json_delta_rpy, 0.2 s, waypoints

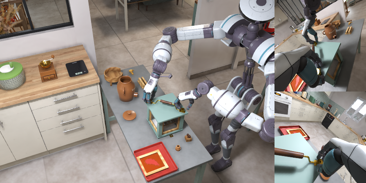R 734 -81 227, 0 1 -100, 91 41 0, 17, tips 21 41 152, 34 79 155, 9 79 155. L 550 80 225, -1 -1 -100, -82 57 1, 36, tips 21 -31 153, 34 -85 154, 15 -89 156. Base. Camera 1319 1167 1514, -27 -70 -66, -93 37 -1

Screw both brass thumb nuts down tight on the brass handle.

{"right": {"position": {"x": 1.0, "y": 2.1, "z": -0.6}, "rotation": {"roll": -0.3, "pitch": -0.3, "yaw": -20.8}, "grip": 0.02, "thumb": {"thumb_x": 2.4, "thumb_y": 11.4, "thumb_z": -3.5}, "index": {"index_x": -1.7, "index_y": -10.1, "index_z": -3.1}, "middle": {"middle_x": -0.3, "middle_y": -10.3, "middle_z": -3.7}}, "left": {"position": {"x": 11.7, "y": 11.5, "z": -2.1}, "rotation": {"roll": 0.9, "pitch": -0.9, "yaw": 22.7}, "grip": 0.17, "thumb": {"thumb_x": 0.0, "thumb_y": -8.8, "thumb_z": 1.0}, "index": {"index_x": 0.0, "index_y": 8.8, "index_z": 1.0}, "middle": {"middle_x": -5.6, "middle_y": 7.0, "middle_z": -1.0}}, "base": {"forward": 0.3, "left": 0.3, "turn_left": 0.0}}
